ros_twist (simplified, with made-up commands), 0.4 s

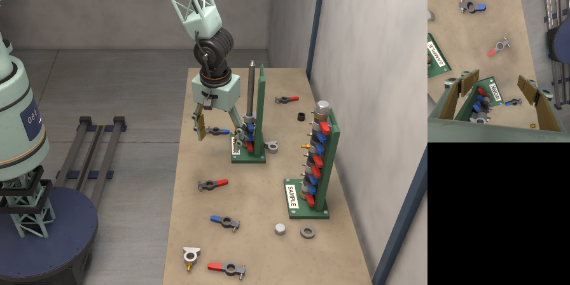R 779 -117 137, 5 9 -99, -89 45 0, 117. Base. Camera 777 -1170 977, -1 78 -63, 100 1 -1

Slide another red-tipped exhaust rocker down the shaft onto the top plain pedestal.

twist: {linear: {x: -0.023, y: -0.119, z: -0.076}, angular: {x: -0.17, y: 0.03, z: 1.23}}
gripper: {position: 0.117}
cmd_vel: {linear: {x: 0.000, y: 0.000}, angular: {z: 0.000}}
